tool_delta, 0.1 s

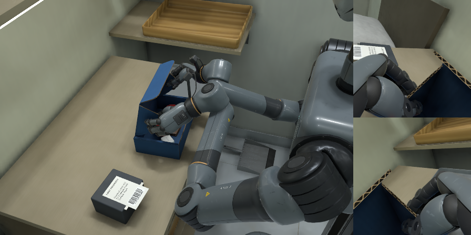R -58 727 965, -82 56 -7, -3 8 100, 2, tips 17 37 123, 24 57 126, 6 54 127, -13 47 121. L -111 727 762, -67 56 48, 54 -8 84, 2, tips 18 -39 123, 25 -59 126, 6 -56 124, -13 -50 121. Base. Camera 880, -3 68 73, 100 4 0

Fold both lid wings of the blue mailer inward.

R496495508504500500498t500513496i499487496m500491496r500498500 L496506506497499501498t501489496i499515495m500504498r500501499 B500500500
